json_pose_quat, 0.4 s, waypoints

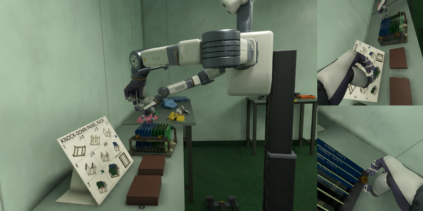R 650 -307 975, -1 14 -99, 99 16 1, 31, tips 15 24 124, 23 70 125, 6 70 125, -10 40 66, -21 39 59. L 479 300 1176, 0 0 -100, -65 76 0, 11, tips 15 -34 124, 24 -60 126, 7 -60 126, -10 -40 66, -22 -39 59. Base. Camera 140 1183 1336, 28 -95 -16, -96 -27 -5
{"right": {"position": [0.650, -0.307, 0.975], "rotation": [0.049, -0.646, -0.760, -0.048], "gripper": 0.031, "thumb": [0.015, 0.024, 0.124], "index": [0.023, 0.070, 0.125], "middle": [0.006, 0.070, 0.125], "ring": [-0.010, 0.040, 0.066], "little": [-0.021, 0.039, 0.059]}, "left": {"position": [0.479, 0.300, 1.176], "rotation": [0.002, 0.345, -0.939, 0.002], "gripper": 0.011, "thumb": [0.015, -0.034, 0.124], "index": [0.024, -0.060, 0.126], "middle": [0.007, -0.060, 0.126], "ring": [-0.010, -0.040, 0.066], "little": [-0.022, -0.039, 0.059]}, "base": [0.000, 0.000, 0.000]}

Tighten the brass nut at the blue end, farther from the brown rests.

{"right": {"position": [0.649, -0.305, 0.957], "rotation": [0.048, -0.647, -0.760, -0.048], "thumb": [0.016, 0.023, 0.124], "middle": [0.006, 0.070, 0.124], "ring": [-0.010, 0.040, 0.065]}, "left": {"gripper": 0.012, "thumb": [0.015, -0.033, 0.124], "index": [0.024, -0.061, 0.126], "ring": [-0.010, -0.040, 0.065], "little": [-0.021, -0.039, 0.060]}}
